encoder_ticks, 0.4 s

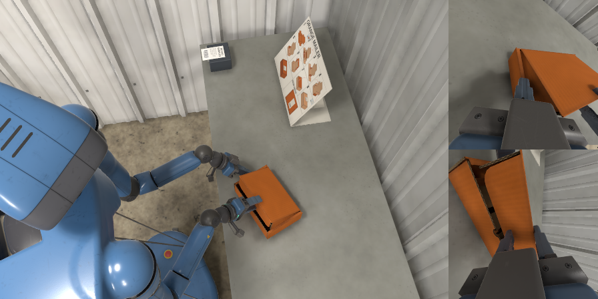R joints -35 -9 105 -38 -47 -46, 517 -28 914, 86 6 -50, 50 4 87, 44. L joints -1 -3 99 28 -56 -14, 558 120 876, 63 -40 -66, -25 -91 32, 0. Torso joints 725. Base. Camera 244 -510 2404, 16 45 -88, 89 -45 -6
1647,1949,3246,1621,1511,1529,44,2037,2016,3174,2370,1413,1894,0,725,0,0,2048

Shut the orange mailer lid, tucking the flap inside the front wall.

1629,1932,3195,1490,1586,1661,43,2034,2020,3160,2364,1416,1895,0,725,0,0,2048
